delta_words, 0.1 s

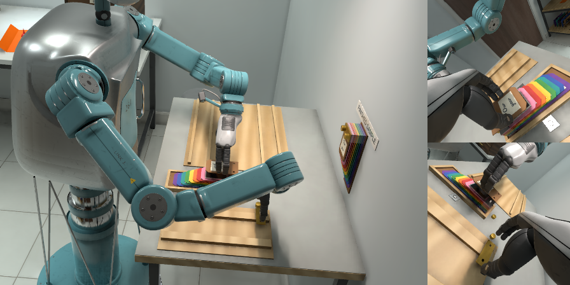R 181 759 844, 0 100 0, 4 0 100, 65, tips 15 7 125, 21 87 126, 4 86 125. L 76 729 975, 1 100 -1, 4 1 100, 41, tips 15 -20 125, 21 -75 125, 4 -77 125. Base. Camera 808, 4 56 83, 100 -7 0

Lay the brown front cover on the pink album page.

R right 0t500500500i500500500m500500500 L left 1 down 4 near 2 tipaway 0 close 15t500494499i500502500m500503499
